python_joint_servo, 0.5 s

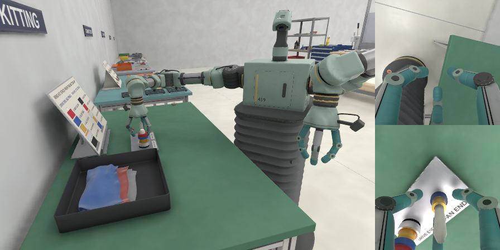R joints 68 80 -62 93 -133 118 3, 408 -544 43, 0 0 -100, -86 51 0, 59, tips 0 -37 147, 32 19 147, -32 19 146. L joints 131 42 -127 117 -98 79 42, 468 220 140, 17 0 -99, 99 0 17, 38, tips 0 27 146, 23 -13 146, -23 -13 146. Torso joints 312. Base. Camera 1137 245 481, -77 -53 -37, -55 83 -5
right.servo_j([1.181, 1.399, -1.090, 1.630, -2.325, 2.054, 0.051])
right.gripper.move(0.059)
right.move_thumb(0.000, -0.037, 0.147)
right.move_index(0.032, 0.019, 0.147)
right.move_middle(-0.032, 0.019, 0.146)
left.servo_j([2.281, 0.730, -2.217, 2.039, -1.716, 1.383, 0.736])
left.gripper.move(0.038)
left.move_thumb(0.000, 0.027, 0.146)
left.move_index(0.023, -0.013, 0.146)
left.move_middle(-0.023, -0.013, 0.146)
torso.move(0.312)
base.move(0.000, 0.000, 0.000)

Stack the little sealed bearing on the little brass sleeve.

right.servo_j([1.254, 1.394, -1.092, 1.626, -2.372, 2.160, -0.008])
right.gripper.move(0.060)
right.move_index(0.033, 0.019, 0.147)
right.move_middle(-0.033, 0.019, 0.146)
left.gripper.move(0.037)
left.move_thumb(0.000, 0.028, 0.146)
left.move_middle(-0.024, -0.013, 0.146)
